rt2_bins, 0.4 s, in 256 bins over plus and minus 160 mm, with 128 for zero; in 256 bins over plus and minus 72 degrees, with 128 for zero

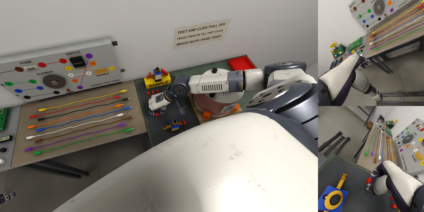R 400 -226 835, 0 -1 -100, 47 88 -1, 5, tips 15 34 124, 16 62 125, 6 45 62, -10 42 56, -22 41 51. L 319 379 932, 0 0 -100, -100 0 0, 96, tips 15 12 123, 21 -106 124, 4 -106 125, -13 -107 122, -28 -104 102. Base. Head -34 60. Camera 105 -37 1526, 41 -28 -87, -56 -83 0

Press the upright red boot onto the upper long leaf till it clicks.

0 110 132 134 128 128 188 255 128 128 128 128 128 128 128 128 128 128 128 128 128 128 128 128 128 128 128 128 128 0 128 128 128 128 128 128 128 128 128 128 128 128 128 128 128 128 128 128 128 128
